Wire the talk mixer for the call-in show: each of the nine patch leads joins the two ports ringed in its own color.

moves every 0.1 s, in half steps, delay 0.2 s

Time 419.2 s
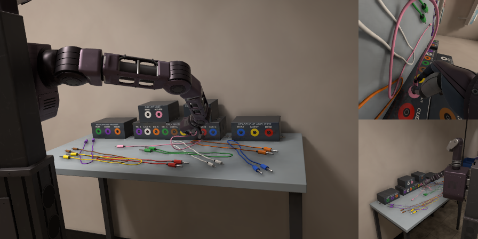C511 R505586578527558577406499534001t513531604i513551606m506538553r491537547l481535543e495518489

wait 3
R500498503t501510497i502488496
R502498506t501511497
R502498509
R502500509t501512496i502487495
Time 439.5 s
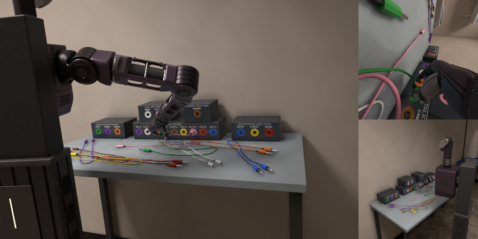C511 R470585585528563573406501535011t513523604i513557605m505536562r491534554l482533548e501522494

Rt500504500i500496500
Rt500504500i501495500
Rt500504500
Rt500504500i501495500
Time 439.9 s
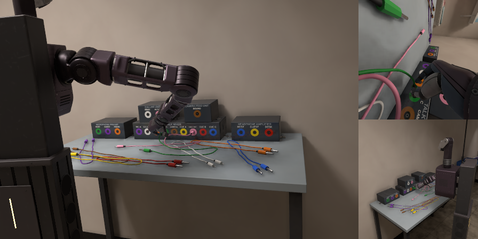C511 R470585585528563573406501535004t513527604i513552605m505537562r491534555l482533550e501522494

Rt500502499i500498499
Rt501508497i501492497m500500499r500500499l501500499
Rt500502499i500497499m500500499r501500500l501500500
Rt500508497i501491497m500500498r500500499l500500499
Rt502515495i503485494m500500497r500500497l500500498
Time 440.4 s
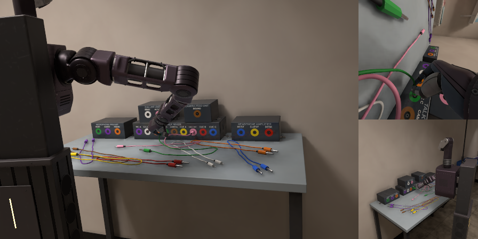C511 R470586585528563573406501535000t513532603i514547604m505537562r492534555l482533549e501522494

Rt502517494i503484493
R498500501m500500497l501500498
R500500503t501511495i499487494m500500497r500500498l501501498
R502500509t501506498i500493497r500500498
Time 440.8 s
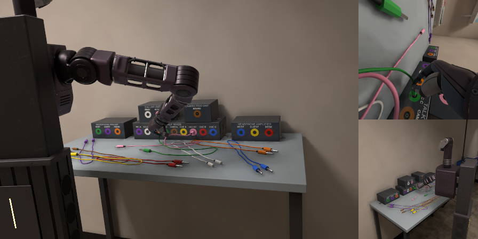C511 R470585585528563573406501535000t512534603i515546605m505537559r492534552l482533547e501522494

R506500515t501503499i500495499r500501498
R510502520r500501499
R512504526
R514506529
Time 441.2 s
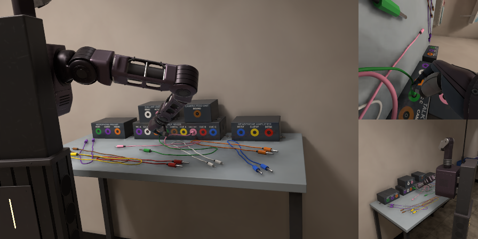C511 R470585586527563573406500535000t514534603i514545605m505537556r492534550l483534546e501521495

R515506534t499506498i501494497m500500501r500500501
R519508538t498507498i501493497r499500500
R523508540502502499500t498509497i501492497m500500499r500501499l500500499
R522512539
